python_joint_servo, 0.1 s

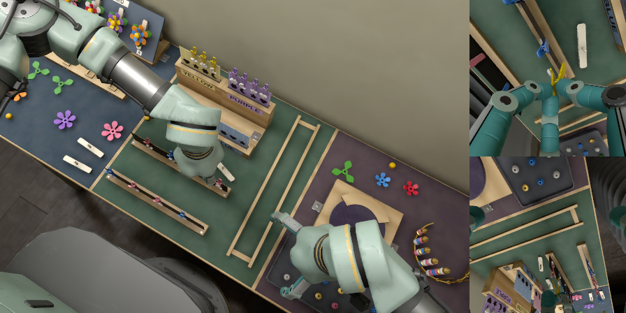R joints 78 59 -75 136 -126 105 94, 365 -219 199, 6 17 -98, -62 78 9, 135, tips 0 -76 146, 65 37 147, -65 38 146. L joints 97 17 -112 110 -115 82 70, 422 33 128, 1 0 -100, 100 0 1, 3, tips 0 18 144, 4 1 145, -6 0 145. Torso joints 414. Base. Camera 224 -139 897, 32 16 -93, 51 -86 3
right.servo_j([1.359, 1.038, -1.316, 2.372, -2.199, 1.839, 1.641])
right.gripper.move(0.135)
right.move_thumb(0.000, -0.076, 0.146)
right.move_index(0.065, 0.037, 0.147)
right.move_middle(-0.065, 0.038, 0.146)
left.servo_j([1.686, 0.289, -1.952, 1.923, -2.006, 1.430, 1.214])
left.gripper.move(0.003)
left.move_thumb(0.000, 0.018, 0.144)
left.move_index(0.004, 0.001, 0.145)
left.move_middle(-0.006, 0.000, 0.145)
torso.move(0.414)
base.move(0.000, 0.000, 0.000)

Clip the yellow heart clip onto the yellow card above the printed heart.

right.servo_j([1.359, 1.035, -1.317, 2.371, -2.199, 1.840, 1.641])
right.move_middle(-0.066, 0.038, 0.146)
left.servo_j([1.775, 0.377, -1.935, 1.887, -1.906, 1.472, 1.040])
left.gripper.move(0.025)
left.move_thumb(0.000, -0.004, 0.131)
left.move_index(-0.027, 0.016, 0.116)
left.move_middle(0.024, 0.014, 0.118)
